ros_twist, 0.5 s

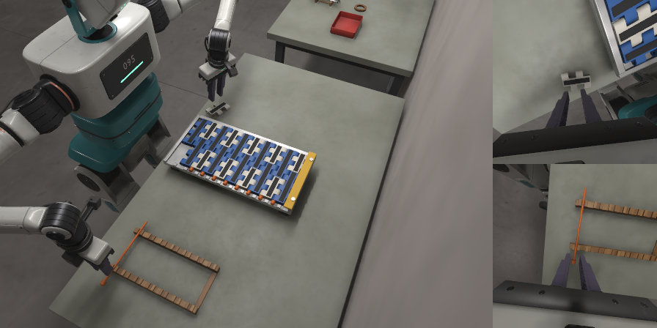R 312 -444 923, 0 0 -100, 100 2 0, 22. L 249 260 913, -16 5 -99, -32 -95 0, 29. Base. Camera 796 -577 1827, -27 53 -80, 90 45 0

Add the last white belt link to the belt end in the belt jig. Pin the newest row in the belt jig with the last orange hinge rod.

right_twist: {linear: {x: 0.001, y: -0.003, z: -0.020}, angular: {x: 0.00, y: 0.00, z: 0.00}}
right_gripper: {position: 0.022}
left_twist: {linear: {x: -0.003, y: 0.000, z: -0.016}, angular: {x: 0.00, y: 0.00, z: 0.00}}
left_gripper: {position: 0.029}
cmd_vel: {linear: {x: 0.000, y: 0.000}, angular: {z: 0.000}}
